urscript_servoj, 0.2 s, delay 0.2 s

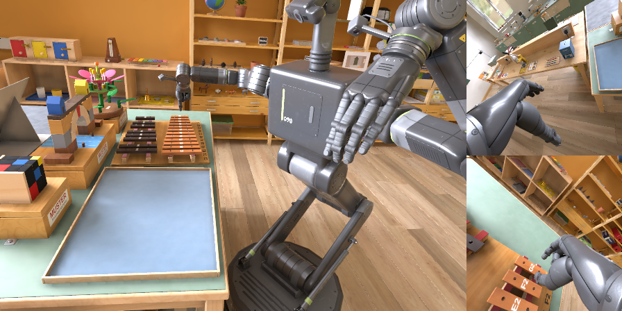R joints 114 129 -102 94 42 -89 85, 59 -776 102, 0 0 -100, -51 -86 0, 20, tips 15 22 124, 15 70 126, 6 44 69, -10 41 61, -22 40 55. L joints 96 65 -37 112 82 -113 38, 414 341 404, 0 0 -100, -100 0 0, 96, tips 15 12 123, 21 -106 124, 4 -106 125, -13 -107 122, -28 -104 102. Torso joints 217. Base. Camera 862 548 586, -60 -67 -44, -76 65 7
servoj([1.9972, 2.2532, -1.7865, 1.6352, 0.7296, -1.5619, 1.4902]) # right
rq_move(203) # right
set_thumb([0.015, 0.022, 0.124]) # right
set_index([0.015, 0.070, 0.126]) # right
set_middle([0.006, 0.044, 0.069]) # right
set_ring([-0.010, 0.041, 0.061]) # right
set_little([-0.022, 0.040, 0.055]) # right
servoj([1.6841, 1.1317, -0.6421, 1.9499, 1.4373, -1.9663, 0.6689]) # left
rq_move(0) # left
set_thumb([0.015, 0.012, 0.123]) # left
set_index([0.021, -0.106, 0.124]) # left
set_middle([0.004, -0.106, 0.125]) # left
set_ring([-0.013, -0.107, 0.122]) # left
set_little([-0.028, -0.104, 0.102]) # left
set_torso([0.217])
set_base([0.000, 0.000, 0.0000])

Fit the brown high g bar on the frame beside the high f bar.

servoj([1.9252, 2.3268, -1.5217, 1.6826, 0.7657, -1.7499, 1.4016]) # right
rq_move(212) # right
set_thumb([0.015, 0.024, 0.124]) # right
set_index([0.015, 0.069, 0.125]) # right
set_middle([0.006, 0.043, 0.072]) # right
set_ring([-0.010, 0.040, 0.065]) # right
set_little([-0.021, 0.039, 0.059]) # right
